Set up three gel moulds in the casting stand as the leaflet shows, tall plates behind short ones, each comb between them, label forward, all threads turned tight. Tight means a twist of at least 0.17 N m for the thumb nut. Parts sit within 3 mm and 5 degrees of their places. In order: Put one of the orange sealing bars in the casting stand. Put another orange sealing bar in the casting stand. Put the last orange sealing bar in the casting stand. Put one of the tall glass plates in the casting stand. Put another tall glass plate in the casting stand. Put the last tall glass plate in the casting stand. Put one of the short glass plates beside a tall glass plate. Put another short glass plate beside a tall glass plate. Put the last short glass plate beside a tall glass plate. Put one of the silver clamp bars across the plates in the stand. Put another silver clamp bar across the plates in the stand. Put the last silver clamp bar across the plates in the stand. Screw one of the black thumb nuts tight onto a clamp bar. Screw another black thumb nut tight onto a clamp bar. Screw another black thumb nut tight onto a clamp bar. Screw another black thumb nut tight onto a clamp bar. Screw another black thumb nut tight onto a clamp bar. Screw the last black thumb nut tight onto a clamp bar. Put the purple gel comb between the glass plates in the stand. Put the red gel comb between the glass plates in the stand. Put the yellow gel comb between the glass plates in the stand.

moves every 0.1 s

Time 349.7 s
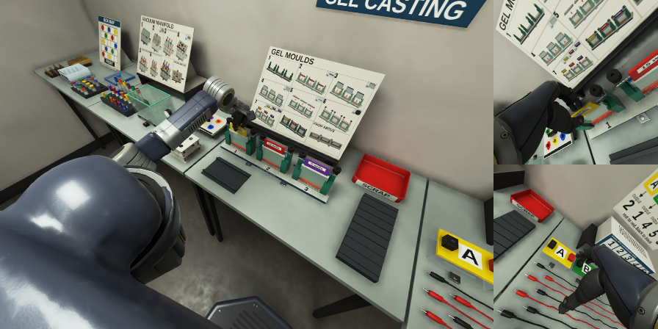C549 R637605261500600500560500580096t515488623i521606624m504606625r487607622l472604602e610594174 L494623406485598513443502418016t515468625i524435625m506439626r490460563l479461556e430594328 E537549

Li500503500r500500502l500500502
L499499499r500500502
Lr500500502l500500502
L499498500
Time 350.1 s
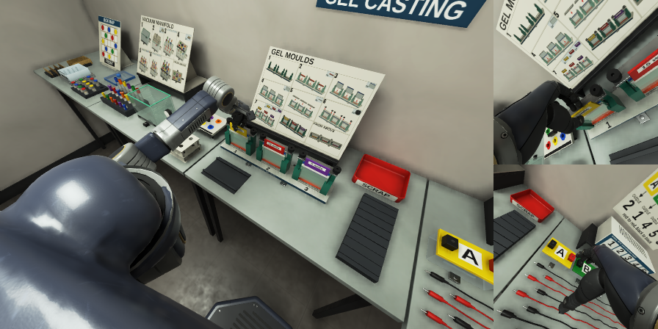C549 R637605261500600500560500580096t515488623i521606624m504606625r487607622l472604602e610594174 L493623406485598514443502418015t515469625i524438625m506439626r490459565l478461559e430594328 E537549

hold
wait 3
L500498499t500503500i500496500m500496500
L500492498t500512500i500488500m500487500
L499487496t500520500i500481500m500481500
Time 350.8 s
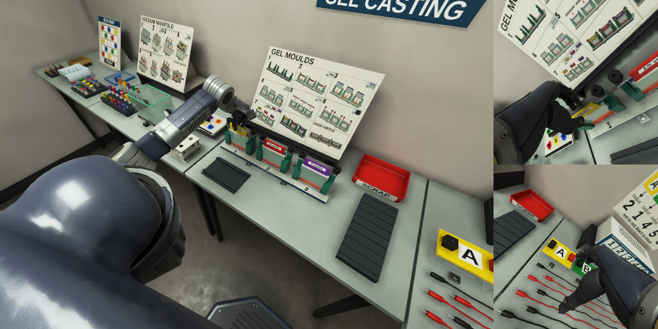C549 R637605261500600500560500580096t515488623i521606624m504606625r487607622l472604602e610594174 L493622406485598514443502418024t515473625i524434625m506433626r490459566l478461559e430593328 E537549

L498486487t500518500i500482500m500482500
L496486477
L495483465
L494480455e484499488
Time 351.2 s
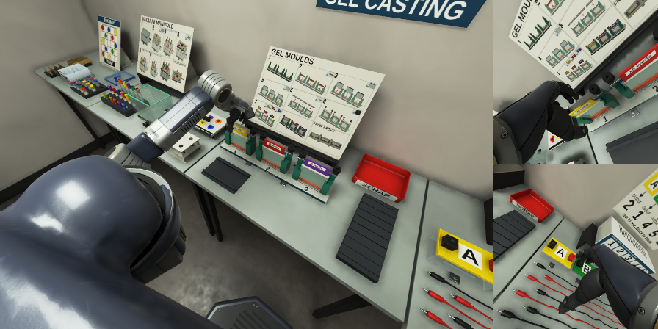C549 R637605261500600500560500580096t515488623i521606624m504606625r487607622l472604602e610594174 L492615396485598514443503418059t515490625i524416625m506416626r490459566l478461559e426593325 E537549

L493478450499500500500e483497488
L493478448e485497488
L493478448e486496489
L493478449
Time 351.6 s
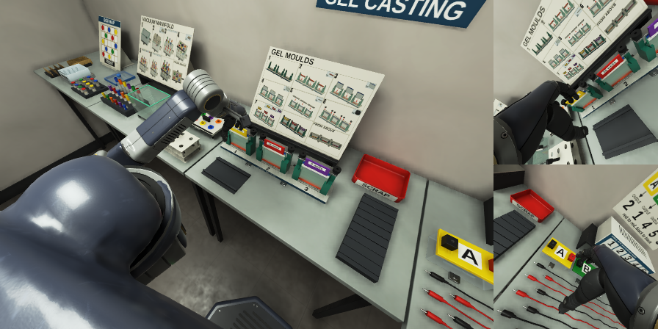C549 R638605261500600500560500580096t515488623i521606624m504606625r487607622l472604602e610595174 L490605374485598514443503418060t515491625i524416625m506415626r490459566l478461559e419592319 E537549

L494479450
L494480453
L495484463e494489500
L496489473e492484500
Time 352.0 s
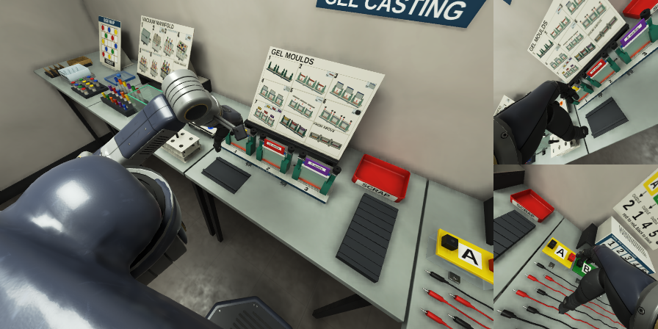C549 R638605261500600500560500580096t515488623i521606624m504606625r487607622l472604602e610594174 L488597355485598514443503418060t515491625i524416625m506415626r490459566l478461559e415590317 E537549

L498494485e494488500
L499498495
hold
hold
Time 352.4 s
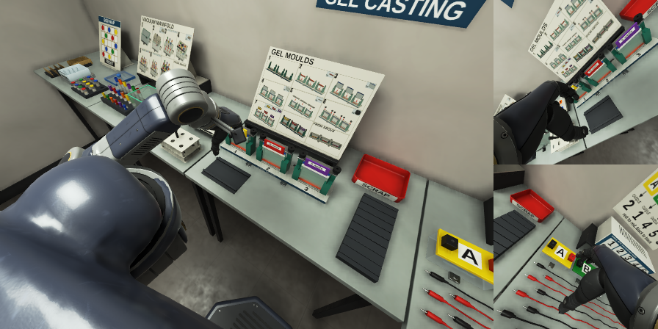C549 R638605261500600500560500580096t515488623i521606624m504606625r487607622l472604602e610595174 L487596351485598513443502418060t515491625i524416625m506415626r490459566l478461559e414587317 E537549

hold
hold
hold
hold
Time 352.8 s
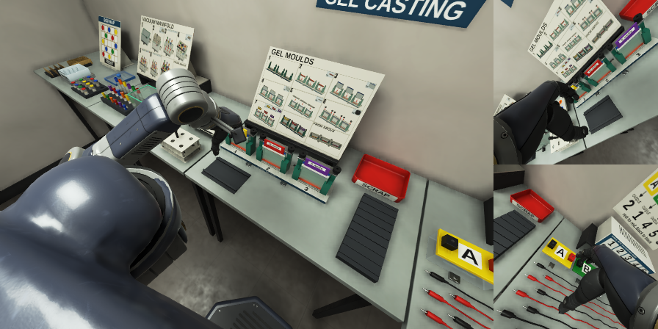C549 R638605261500600500560500580096t515488623i521606624m504606625r487607622l472604602e610595174 L487596351485598513443502418060t515491625i524416625m506415626r490459566l478461559e414587317 E537549

hold
hold
hold
hold
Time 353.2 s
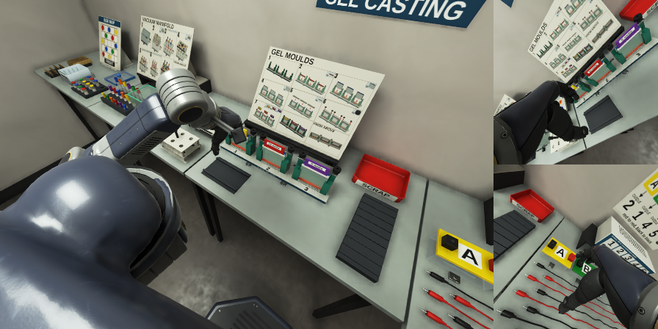C549 R638605261500600500560500580096t515488623i521606624m504606625r487607622l472604602e610595174 L487596351485598513443502418060t515491625i524416625m506415626r490459566l478461559e414587317 E537549

done
